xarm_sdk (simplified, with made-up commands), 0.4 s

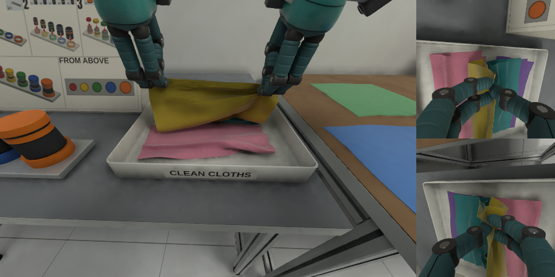R 448 -105 113, 35 5 -94, -94 2 -35, 0, tips 0 0 144, 12 10 147, -12 16 144. L 437 88 119, 35 5 -94, 94 -2 35, 0, tips 0 14 143, 12 1 143, -12 4 144. Base. Head 0 40. Camera 190 0 198, 77 0 -64, 0 -100 0
right.set_servo_cartesian([447.6, -105.5, 113.1, -159.6, 3.1, -89.9])
right.set_gripper_position(0)
right.move_thumb(0.0, -0.2, 144.0)
right.move_index(11.5, 10.0, 146.9)
right.move_middle(-11.5, 16.5, 144.5)
left.set_servo_cartesian([437.0, 87.5, 118.6, 159.8, -2.9, 90.0])
left.set_gripper_position(0)
left.move_thumb(0.0, 13.5, 142.6)
left.move_index(11.5, 0.7, 142.9)
left.move_middle(-11.5, 4.1, 144.2)
base.move(0.0, 0.0, 0.0)
head.move(0.1, 40.1)

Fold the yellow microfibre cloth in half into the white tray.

right.set_servo_cartesian([445.5, -105.7, 114.0, -159.6, 1.9, -90.7])
right.move_thumb(0.0, 11.5, 137.7)
right.move_index(11.5, -2.8, 141.2)
right.move_middle(-11.5, 12.8, 143.3)
left.set_servo_cartesian([438.9, 88.1, 115.9, 159.7, -1.7, 88.9])
left.move_thumb(0.0, 7.6, 139.5)
left.move_index(11.5, 3.3, 141.5)
left.move_middle(-11.5, 10.9, 140.5)
base.move(0.0, -0.1, 0.0)
